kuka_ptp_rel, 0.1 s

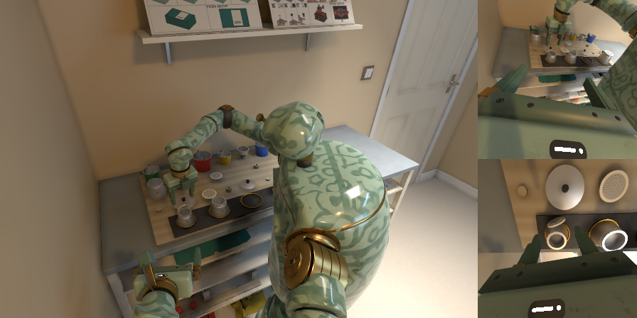R joints 110 36 -98 108 -123 108 -95, 484 -160 977, 8 -9 -99, -75 -66 0, 63. L joints 37 78 -22 128 -57 55 -69, 401 181 1089, 16 -94 -32, -98 -17 2, 110. Torso joints 279. Base. Camera 202 594 1637, 8 -84 -53, -100 -10 0

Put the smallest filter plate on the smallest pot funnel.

R: PTP_REL {A1 -0.42, A2 0.11, A3 -0.70, A4 0.28, A5 -0.56, A6 -1.09, A7 -1.48}
L: PTP_REL {A1 -0.04, A2 0.02, A3 0.03, A4 -0.01, A5 0.05, A6 0.00, A7 -0.06}
